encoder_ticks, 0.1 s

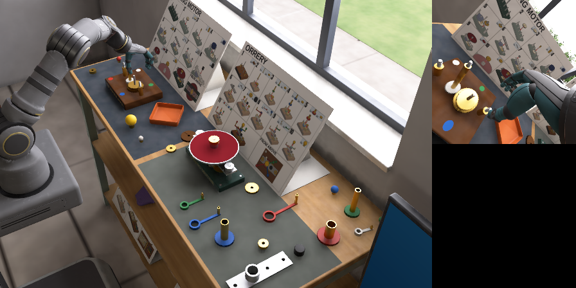R joints -7 47 46 83 -76 50 80, 537 309 131, 0 0 -100, 100 3 0, 54, tips 13 6 105, 20 72 105, 6 73 106. Torso joints 527. Base. Camera 32 -1048 1043, 38 64 -66, 86 -52 0
1968,2586,2569,2992,1180,2621,2955,54,13,6,105,20,72,105,6,73,106,527,0,0,2048

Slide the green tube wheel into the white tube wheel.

1969,2586,2569,2992,1181,2620,2955,54,13,6,105,20,72,105,6,73,106,527,10,-39,2048
